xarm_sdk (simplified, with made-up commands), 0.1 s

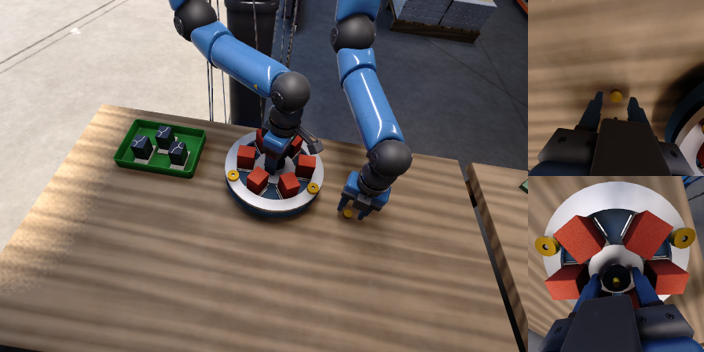R 419 60 104, 0 0 -100, -84 55 0, 57. L 528 261 39, 0 0 -100, -48 -88 0, 46. Base. Camera 837 -37 673, -54 9 -83, 4 100 8
right.set_servo_cartesian([419.2, 60.0, 104.0, -179.9, -0.2, -123.1])
right.set_gripper_position(518)
left.set_servo_cartesian([528.2, 261.0, 39.1, -179.7, -0.1, -28.5])
left.set_gripper_position(415)
base.move(0.0, 0.0, 0.0)

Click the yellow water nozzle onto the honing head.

right.set_servo_cartesian([418.9, 59.2, 103.7, -180.0, -0.2, -105.1])
left.set_servo_cartesian([528.2, 260.9, 39.0, -179.7, -0.1, -28.5])
